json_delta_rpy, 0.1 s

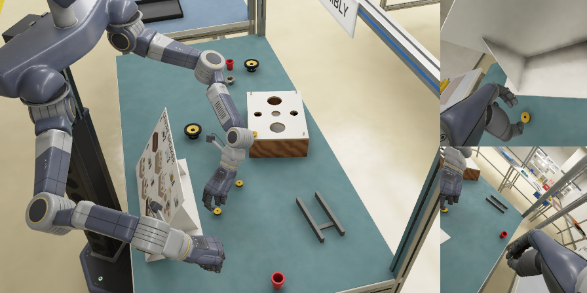R 590 -403 1062, 0 0 -100, 77 64 0, 0, tips 15 43 124, 24 50 125, 6 51 125, -10 41 60, -21 41 55. L 483 -77 888, 0 1 -100, 35 94 1, 38, tips 15 -20 124, 23 -73 125, 7 -73 125, -10 -40 66, -22 -39 59. Base. Camera 858 -915 2012, -28 67 -69, 94 34 -5

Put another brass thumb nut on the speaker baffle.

{"left": {"position": {"x": -0.2, "y": 0.1, "z": -1.4}}}
